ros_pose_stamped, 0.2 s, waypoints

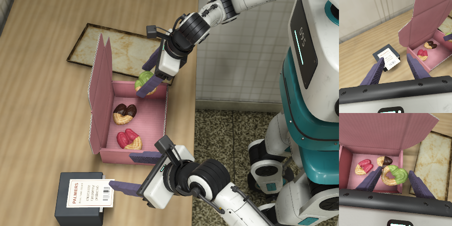R 506 -113 120, 51 -8 -86, -15 -99 0, 84. L 537 218 207, 65 -40 -64, -52 -85 0, 70. Base. Camera 443 661 1094, -1 -56 -83, -100 1 0
right_pose: {position: {x: 0.5064, y: -0.1133, z: 0.1203}, orientation: {x: 0.961, y: -0.072, z: 0.266, w: 0.020}}
right_gripper: {position: 0.0840}
left_pose: {position: {x: 0.5374, y: 0.2179, z: 0.2067}, orientation: {x: 0.873, y: -0.245, z: 0.407, w: 0.112}}
left_gripper: {position: 0.0700}
base: {forward: 0.0000, left: 0.0000, turn_left: 0.000}

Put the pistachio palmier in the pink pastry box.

right_pose: {position: {x: 0.5044, y: -0.0729, z: 0.1205}, orientation: {x: 0.962, y: -0.039, z: 0.269, w: 0.011}}
right_gripper: {position: 0.0806}
left_pose: {position: {x: 0.5371, y: 0.2181, z: 0.2063}, orientation: {x: 0.873, y: -0.245, z: 0.407, w: 0.113}}
base: {forward: -0.0002, left: 0.0000, turn_left: 0.000}
